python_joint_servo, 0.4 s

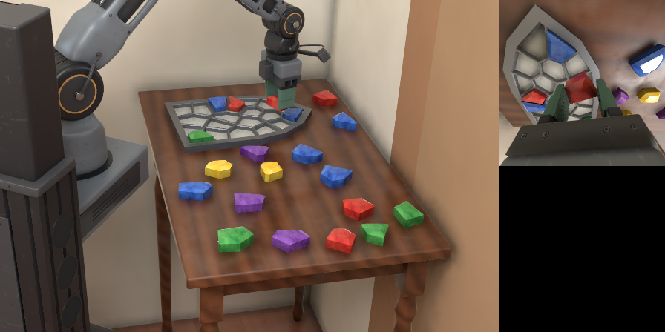R joints 33 39 91 0 50 8, 486 -276 867, 0 -1 -100, -66 -75 0, 46. Torso joints 460. Base. Camera -1126 -833 1680, 81 31 -50, 38 -93 3
arm.servo_j([0.574, 0.684, 1.585, -0.007, 0.869, 0.146])
arm.gripper.move(0.046)
torso.move(0.460)
base.move(0.000, 0.000, 0.000)

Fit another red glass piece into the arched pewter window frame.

arm.servo_j([0.563, 0.752, 1.540, -0.007, 0.845, 0.113])
arm.gripper.move(0.038)
